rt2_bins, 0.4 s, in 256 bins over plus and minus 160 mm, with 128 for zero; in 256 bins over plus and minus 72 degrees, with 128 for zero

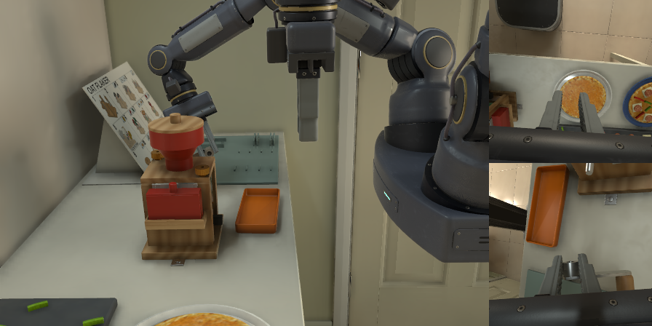R 531 -147 948, -40 32 -86, 91 20 -35, 20. L 345 343 1140, 0 0 -100, 0 100 0, 22. Base. Camera 386 909 1304, 6 -94 -34, -100 -5 -4

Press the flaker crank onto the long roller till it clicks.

0 137 192 129 125 134 111 223 128 128 128 128 128 128 205 128 128 128
